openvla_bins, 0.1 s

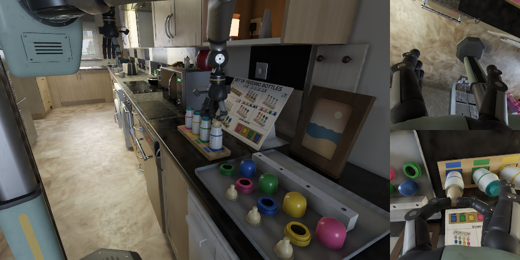R 86 -42 821, 2 92 38, -41 -34 85, 7, tips 0 -15 128, 23 87 141, 0 10 129, -23 90 139. L -411 -376 1037, 0 93 37, 63 29 -72, 126, tips 0 76 145, 23 -74 147, 0 -74 147, -23 -74 147. Base. Camera 1331, 0 -93 -37

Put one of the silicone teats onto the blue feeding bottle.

128 127 127 128 128 128 8 128 128 128 128 128 128 128 130 129 128 126 129 128 128 128 128 128 128 255 128 128 128 128 128 128 128 128 128 128 128 128 128 128 128
